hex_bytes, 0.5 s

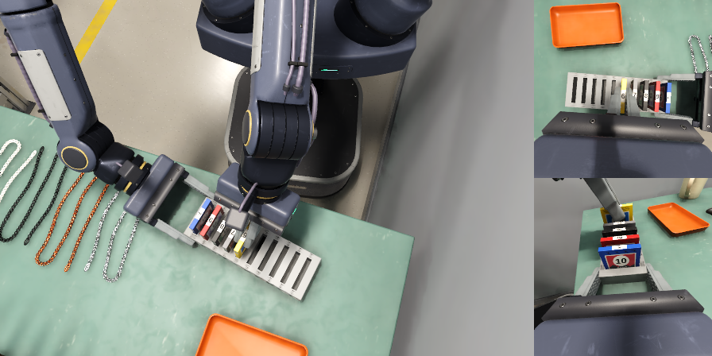R -124 682 167, 78 45 -43, -49 0 -87, 77. L -41 622 122, -22 89 -40, -87 0 48, 7. Camera 1501, -1 94 34, 100 1 0

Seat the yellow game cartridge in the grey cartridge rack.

8008007FF80080080063D7AB8118FA7ED7A57F5CCE
